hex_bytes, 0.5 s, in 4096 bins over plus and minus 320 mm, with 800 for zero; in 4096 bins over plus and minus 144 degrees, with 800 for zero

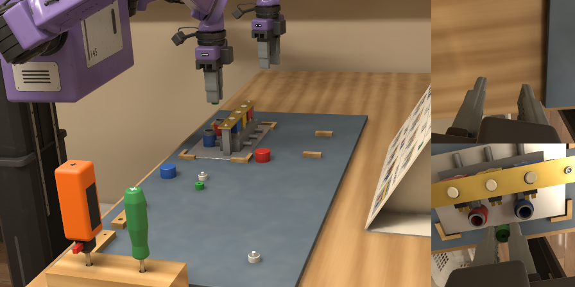R -31 433 1544, -1 100 -1, -32 -1 -95, 17. L 118 430 1839, 0 100 0, -58 0 -82, 40. Base. Camera 558, -2 34 94, 100 7 0

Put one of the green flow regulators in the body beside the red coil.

7F97908E67FE802800FFB800800800800800800940800800800
